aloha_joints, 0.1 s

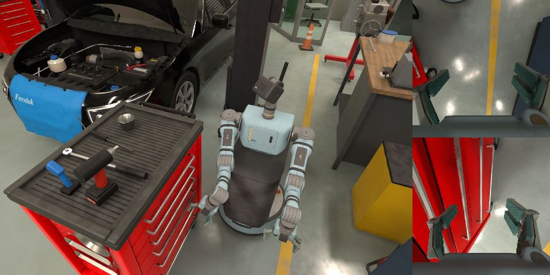R joints 66 -15 41 -34 -107 3, 555 -188 630, 6 -44 -89, 0 90 -44, 96. L joints 70 0 45 0 -115 0, 553 212 653, 0 0 -100, 0 100 0, 120. Torso joints 13. Camera 1159 96 1707, -71 -29 -64, -39 92 1
[1.220, -0.001, 0.790, -0.002, -2.012, 0.000, 1.00, 1.151, -0.258, 0.711, -0.594, -1.869, 0.047, 0.80, 0.013]

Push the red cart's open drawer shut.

[1.221, -0.002, 0.789, -0.002, -2.011, 0.000, 1.00, 1.191, -0.253, 0.688, -0.475, -1.876, 0.080, 1.00, 0.013]
